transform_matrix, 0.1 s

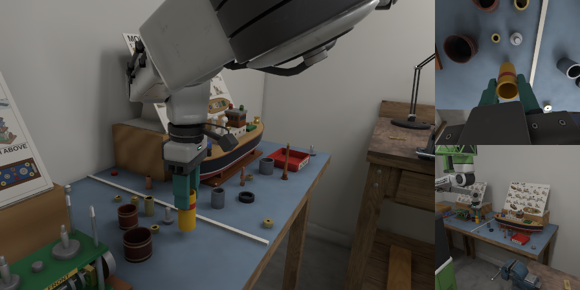R 597 100 92, 0 0 -100, -1 -100 0, 35. Base. Camera 389 567 376, 29 -90 -32, -95 -31 3
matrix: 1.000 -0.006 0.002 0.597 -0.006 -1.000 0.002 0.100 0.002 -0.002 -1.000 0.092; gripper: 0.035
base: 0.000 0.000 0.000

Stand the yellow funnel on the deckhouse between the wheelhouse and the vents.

matrix: 1.000 0.007 0.001 0.600 0.007 -1.000 0.001 0.062 0.001 -0.001 -1.000 0.122; gripper: 0.028
